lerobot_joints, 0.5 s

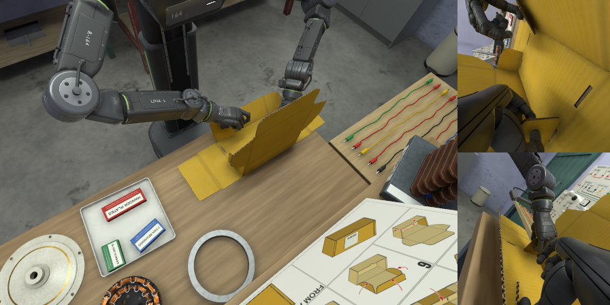R joints 74 45 -120 120 -18 -25 88, 396 -20 56, 19 32 -93, 47 80 37, 34, tips 12 8 92, 13 71 93, 5 37 62, -9 34 56, -18 33 50. L joints 46 50 -77 107 42 -32 -27, 497 118 30, 53 8 -84, -12 99 2, 0, tips 11 -27 91, 17 -38 90, 5 -39 53, -8 -36 45, -18 -35 43. Torso joints 753. Base. Camera 762 -368 778, -36 32 -88, 57 82 6
{"right_j1.pos": 74.2, "right_j2.pos": 44.7, "right_j3.pos": -120.3, "right_j4.pos": 120.2, "right_j5.pos": -18.5, "right_j6.pos": -24.5, "right_j7.pos": 88.4, "right_grip.pos": 42, "right_thumb_x.pos": 12.3, "right_thumb_y.pos": 7.6, "right_thumb_z.pos": 92.4, "right_index_x.pos": 13.1, "right_index_y.pos": 71.1, "right_index_z.pos": 93.2, "right_middle_x.pos": 5.3, "right_middle_y.pos": 36.5, "right_middle_z.pos": 61.9, "right_ring_x.pos": -8.5, "right_ring_y.pos": 33.5, "right_ring_z.pos": 56.0, "right_little_x.pos": -18.2, "right_little_y.pos": 33.1, "right_little_z.pos": 50.0, "left_j1.pos": 45.7, "left_j2.pos": 49.7, "left_j3.pos": -77.1, "left_j4.pos": 107.0, "left_j5.pos": 41.9, "left_j6.pos": -32.2, "left_j7.pos": -27.4, "left_grip.pos": 0, "left_thumb_x.pos": 11.3, "left_thumb_y.pos": -27.1, "left_thumb_z.pos": 91.1, "left_index_x.pos": 16.8, "left_index_y.pos": -38.5, "left_index_z.pos": 89.9, "left_middle_x.pos": 5.4, "left_middle_y.pos": -39.3, "left_middle_z.pos": 53.5, "left_ring_x.pos": -8.5, "left_ring_y.pos": -36.4, "left_ring_z.pos": 45.0, "left_little_x.pos": -18.4, "left_little_y.pos": -34.9, "left_little_z.pos": 42.6, "t1.pos": 752.9, "forward.pos": 0.0, "left.pos": 0.0, "turn_left.pos": 0.0}

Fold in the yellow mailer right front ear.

{"right_j1.pos": 77.7, "right_j2.pos": 49.1, "right_j3.pos": -120.4, "right_j4.pos": 119.7, "right_j5.pos": -16.1, "right_j6.pos": -20.6, "right_j7.pos": 88.4, "right_grip.pos": 42, "right_thumb_x.pos": 14.4, "right_thumb_y.pos": 7.6, "right_thumb_z.pos": 91.8, "right_index_x.pos": 13.2, "right_index_y.pos": 71.1, "right_index_z.pos": 93.5, "right_middle_x.pos": 5.3, "right_middle_y.pos": 36.5, "right_middle_z.pos": 61.9, "right_ring_x.pos": -8.6, "right_ring_y.pos": 33.6, "right_ring_z.pos": 56.2, "right_little_x.pos": -18.0, "right_little_y.pos": 33.1, "right_little_z.pos": 50.0, "left_j1.pos": 46.0, "left_j2.pos": 49.2, "left_j3.pos": -78.3, "left_j4.pos": 104.7, "left_j5.pos": 44.6, "left_j6.pos": -30.2, "left_j7.pos": -29.3, "left_grip.pos": 0, "left_thumb_x.pos": 17.2, "left_thumb_y.pos": -49.1, "left_thumb_z.pos": 77.0, "left_index_x.pos": 20.3, "left_index_y.pos": -26.1, "left_index_z.pos": 78.3, "left_middle_x.pos": 5.4, "left_middle_y.pos": -38.2, "left_middle_z.pos": 53.9, "left_ring_x.pos": -8.8, "left_ring_y.pos": -36.8, "left_ring_z.pos": 47.1, "left_little_x.pos": -17.9, "left_little_y.pos": -34.9, "left_little_z.pos": 42.8, "t1.pos": 752.0, "forward.pos": 0.0, "left.pos": 0.0, "turn_left.pos": 0.0}
